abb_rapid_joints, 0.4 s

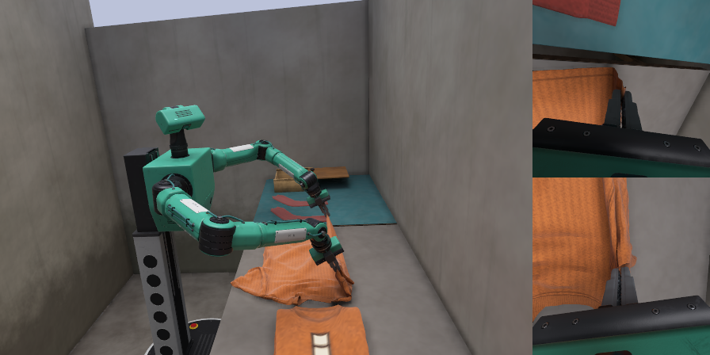R joints 86 53 -101 94 85 -48 -60, 685 -269 100, 36 30 -88, 90 15 42, 3. L joints 89 51 -106 98 -116 58 -32, 679 295 82, 42 0 -91, 91 0 42, 4. Torso joints 636. Base. Camera 615 -1558 840, -12 95 -28, 99 10 -8
T_ROB_R: MoveAbsJ [86.4,52.9,-101.2,94.3,85.2,-48.1,-59.7], vmax, fine, tool0;
T_ROB_R: g_MoveTo 2.6;
T_ROB_L: MoveAbsJ [88.5,50.5,-106.2,98.4,-115.6,58.1,-32.0], vmax, fine, tool0;
T_ROB_L: g_MoveTo 3.6;
Set_torso [635.7];
Set_base [0.0,0.0,0.0];

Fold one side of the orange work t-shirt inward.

T_ROB_R: MoveAbsJ [84.1,55.3,-102.8,98.9,79.2,-44.6,-66.6], vmax, fine, tool0;
T_ROB_R: g_MoveTo 2.5;
T_ROB_L: MoveAbsJ [85.3,53.3,-106.9,103.9,-127.5,54.8,-23.6], vmax, fine, tool0;
T_ROB_L: g_MoveTo 0.0;
Set_base [0.0,-0.1,0.0];
